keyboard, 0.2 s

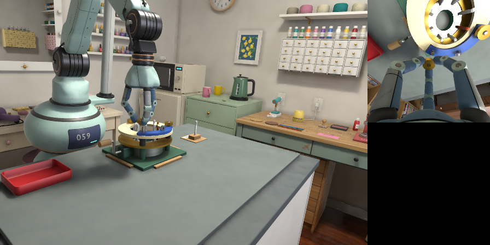R -109 179 708, 0 100 0, 100 0 -5, 22, tips 0 -18 147, 17 10 147, -16 10 148. Base. Camera 334, 2 25 97, 100 -7 0

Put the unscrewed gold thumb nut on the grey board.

> a8 f7 s38 e12 x15
